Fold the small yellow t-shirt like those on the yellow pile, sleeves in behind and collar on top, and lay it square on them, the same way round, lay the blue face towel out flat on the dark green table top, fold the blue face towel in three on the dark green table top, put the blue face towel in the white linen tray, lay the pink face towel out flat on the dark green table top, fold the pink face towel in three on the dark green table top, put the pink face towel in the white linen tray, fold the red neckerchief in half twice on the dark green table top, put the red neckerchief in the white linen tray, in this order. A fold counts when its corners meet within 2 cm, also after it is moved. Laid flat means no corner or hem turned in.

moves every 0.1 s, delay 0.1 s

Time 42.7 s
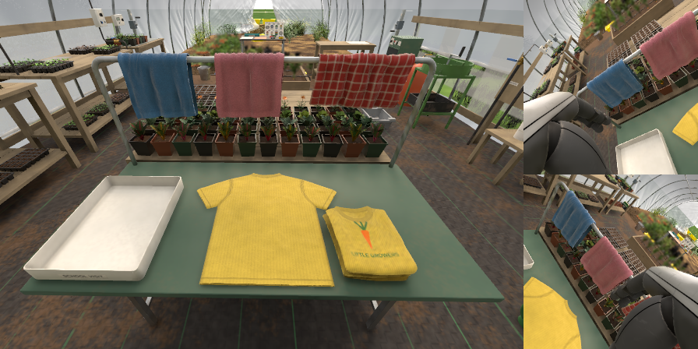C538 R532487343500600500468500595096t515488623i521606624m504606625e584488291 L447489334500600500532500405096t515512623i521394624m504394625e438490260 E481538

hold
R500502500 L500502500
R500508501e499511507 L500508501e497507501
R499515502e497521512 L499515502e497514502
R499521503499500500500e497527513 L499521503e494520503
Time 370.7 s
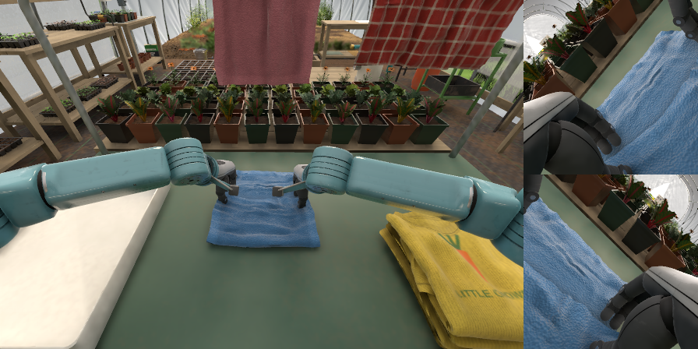C540 R528607350500600507500493600026t515526624i521567626m504568625e594560290 L480607354500600506476506403026t515473625i521433625m504432625e411554290 E500540

Rt501500500
Lt499501500
L500501500
hold
R500501500
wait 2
R500502501498500500500 L499501500499500500500
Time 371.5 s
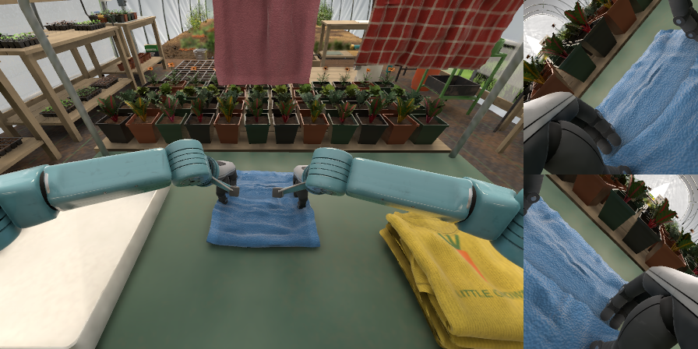C540 R528608350500600507500493600026t515526624i521567626m504568625e594560290 L480608354500600506476506403026t515473624i521433625m504432625e411555291 E500540

R500502502494500500500 L499502501496500500500
R499501502494500500500 L500502501495500500500
Rt501500501
hold
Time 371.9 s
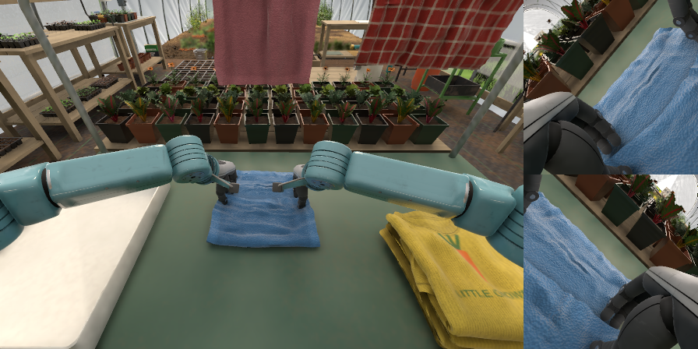C540 R528608350500600500500500600026t515526624i521567626m504568625e593559291 L480608354500600502476502403026t515473624i521433625m504432625e412554291 E500540

R500501500
Lt500502500
hold
Lt501502500
Rt501499500
hold
R500501499t500507500i500494500m500495500 Lt500497500i500505500m500504500
R500501498t500506500 L499501498
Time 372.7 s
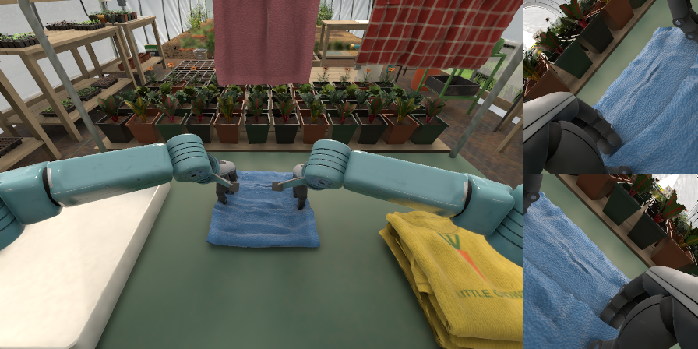C540 R528608350500600500500500600026t515527625i521567626m504568625e593559291 L480608354500600501476501403026t515474624i521433625m504432625e412554291 E500540

R500501497t500506500i500494500m500495500 L499501497t500497500i500505500m500504500
R500502497t500507499i500494500m500495500 L499501497t500497500i500505500m500504500
R500502497t500507500i500493500m500495500 L499501497t500497500i500505500m500504500
R500501497t501506500i500493500m500495500 L499501497t500498501i500506500m500504500
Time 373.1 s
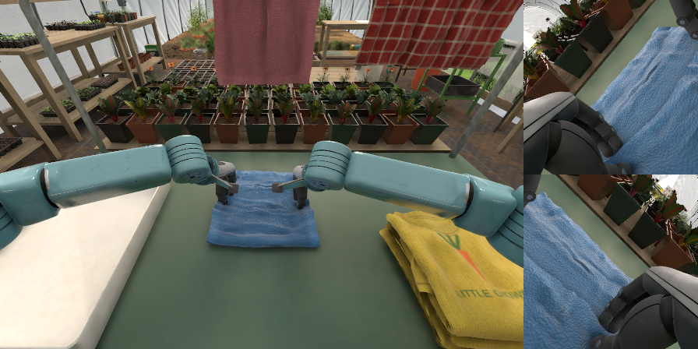C540 R528608349500600500500500600014t515532625i521561626m504562625e594560290 L480608353500600501476501403017t515469624i521438626m504437625e411554291 E500540

R501501497t501506499i500492499m500494499 L500501497t500498501i500506500m500505500
R501502497t501508499i500491499m500494500 L500501497t500498500i500506499m500504500
Ri500491498m500495500 L499502498t500496500i500507499m500505500
R500502498t500502500i500496499m500495500 L499502499t500496500i500507499m500505500
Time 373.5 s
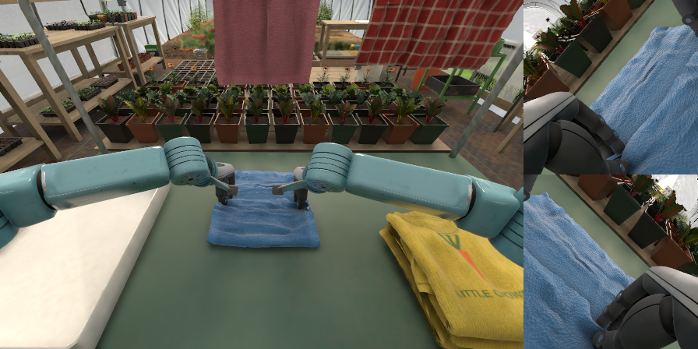C540 R528608348500600501500499600004t515537625i521556627m504555625e594560290 L480608352500600501476501403008t515466624i521444626m504443625e410554290 E500540

Rt500502499m500493499 Lm500505500
Rm500492499 Lt500495500i500507498m500505500
Rt501511497i499490497m501496498 Lt500494500i500503499m500505500
Rt502524491i498483493m501494495 Lt500499500m500505500
